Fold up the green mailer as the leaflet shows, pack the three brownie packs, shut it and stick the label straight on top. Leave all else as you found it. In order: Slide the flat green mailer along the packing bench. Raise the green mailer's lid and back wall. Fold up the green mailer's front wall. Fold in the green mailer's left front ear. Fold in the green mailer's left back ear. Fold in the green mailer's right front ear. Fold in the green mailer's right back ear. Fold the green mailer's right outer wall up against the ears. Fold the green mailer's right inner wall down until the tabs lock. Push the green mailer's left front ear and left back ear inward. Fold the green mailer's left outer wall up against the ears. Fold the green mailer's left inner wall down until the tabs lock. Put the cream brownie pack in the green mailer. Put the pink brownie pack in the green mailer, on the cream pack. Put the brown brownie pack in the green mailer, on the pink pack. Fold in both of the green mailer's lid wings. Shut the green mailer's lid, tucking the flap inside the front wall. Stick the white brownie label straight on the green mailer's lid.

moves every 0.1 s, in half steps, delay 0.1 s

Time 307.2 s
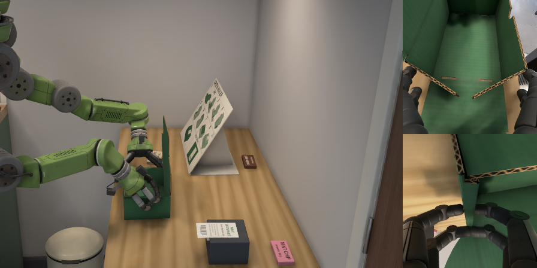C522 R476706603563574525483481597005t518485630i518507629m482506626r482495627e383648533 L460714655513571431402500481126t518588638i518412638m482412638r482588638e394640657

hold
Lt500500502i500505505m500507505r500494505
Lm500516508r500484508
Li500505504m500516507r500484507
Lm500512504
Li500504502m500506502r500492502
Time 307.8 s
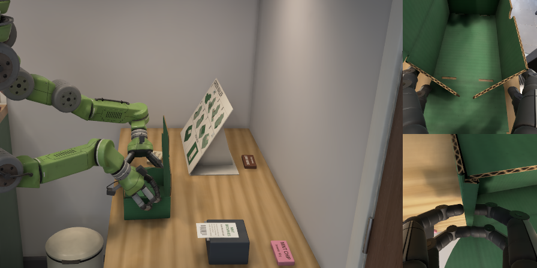C522 R476706603563574525483481597005t518485630i518507629m482506626r482495627e383648533 L460714655513571431402500481126t518588640i518415641m482427645r482573645e394640657

Li500506503r500492501
Li500507504r500493501
Li500509505r500495501
Li500509505
Li500509505r500498500
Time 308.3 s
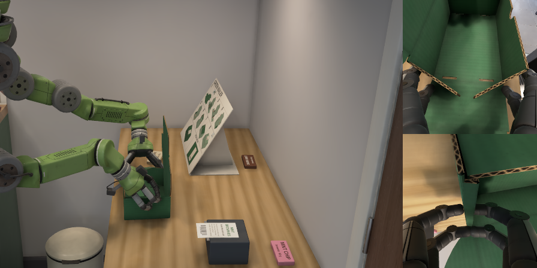C522 R476706603563574525483481597005t518485630i518507629m482506626r482495627e383648533 L460713655514571431402500481126t518588640i518417643m482431647r482564647e394640657

Li500509504
Li500508503
Rt500506497i500491495m500492498r500507498 Li500503501
R498530491t500502499i500497498m500497499r500503499 L500508497i500502500
R498524491t500499500i500500501m500500501r500500501 L500510497
R496518493t500498500i500501500m500501500r500499500 L502512499i500502500
R496510493t500497500i500501500m500502501r500498501 L500510500i500502501
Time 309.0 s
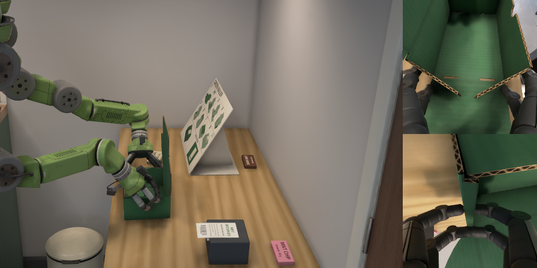C522 R476706602562574525483482597007t518485629i518508630m482507625r482495626e383648533 L460715655513571430402500481126t518588640i518418643m482431647r482563646e394640657

R498504494t500497500i500501499m500502501r500497501 L497512500i500500501
R496498495495500504500t500495501i500506500m500507503r500492502 L496514498i500499500r500497501
R489500496487498516500t500497501i500510500m500510504r500489503 Li500499500r500495502
R483504499478496529500t500499501i500510500m500512505 Lm500499500r500492503
R480508498474494538500i500505500m500511504r500494502 Lr500490504
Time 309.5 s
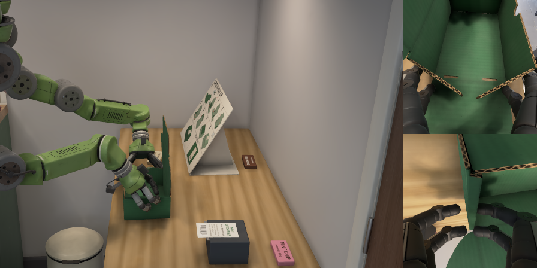C522 R474706601555581520484486598022t518480630i518517630m482515628r482486629e384647534 L461715655513571431402498480126t518588640i518418643m482431647r482565646e396640658

R482504500474494540500t501501500i500501500m500503501 Lr500489504
R479504500477496541500i500498500m500499500r500498501 Lr500488503
R477504498482498541500
R475504495488498542500
R475504495491498542500m500499500
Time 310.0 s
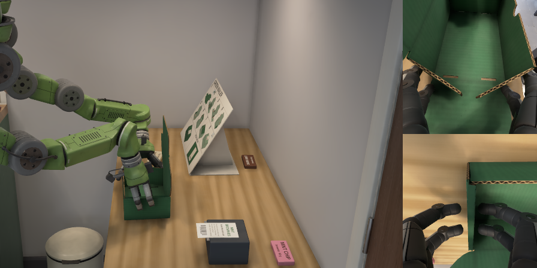C522 R467708600523597505482500598023t519481631i518519630m482520631r482482630e395642544 L461715655512571431402498481126t518588640i518418643m482431647r482564647e396639658

R476504497494500536500
R479504497495500528500
R483504496496500519500
R487502498496500511500
R489500499498500507500
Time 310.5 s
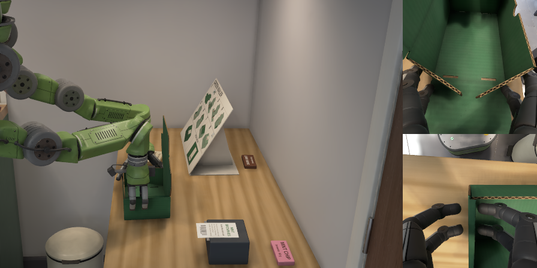C522 R461709599498600500482500598022t519481631i518519630m482519631r482481630e403637550 L460715655512571431402498481126t518588640i518418643m482430647r482563647e396639658

R489500499500500506500
R492500499
hold
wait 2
R500502500
hold
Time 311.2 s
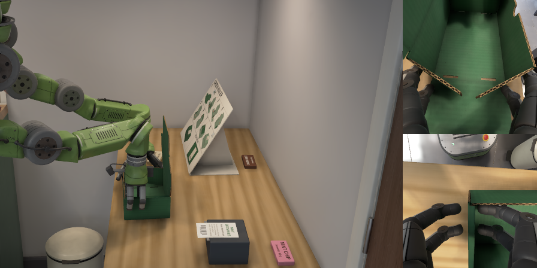C522 R459709599496600499482500598022t519481631i518519630m482519631r482481630e404637550 L460715655512571431402498481126t518588640i518418643m482430647r482563647e396639658

R498500501
R496500501
R494500502
R496500501
hold
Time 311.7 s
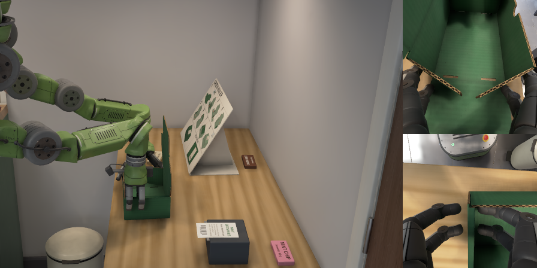C522 R459709599496600499482500598022t519481631i518519630m482519631r482481630e403637550 L460715655512571431402498481126t518588640i518418643m482430647r482563647e396639658

R498500501
hold
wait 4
R501502502
hold
hold
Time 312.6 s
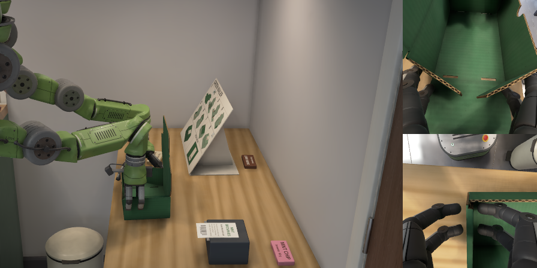C522 R458709599495600499482500598022t519481631i518519630m482519631r482481630e403637550 L460715655512571431402498481126t518588640i518418643m482430647r482563647e396639658

hold
R514484504500502494500
R531468508502504487500
R540454510501504489500
R541450515500502494500
R530464532
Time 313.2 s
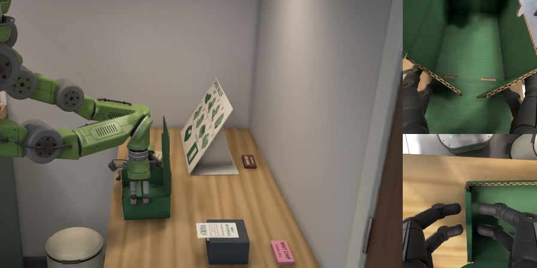C522 R464704600501600500484500599022t519481631i518519630m482519631r482481630e404636551 L460715655512571431402498481126t518588640i518418643m482430647r482563647e396639658

R515490542
R504512536
R501522520
R501522507
R500518503
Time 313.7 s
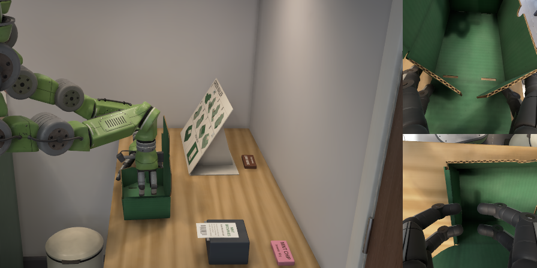C522 R468702608502600500484500599022t519481631i518519630m482519631r482481630e410634557 L460715655512571431402498481126t518588640i518418643m482430647r482563647e396639658

R500518500
R499522498
hold
Rt499499503r500499501
R499520498 Lt501499500m500502500r500500498
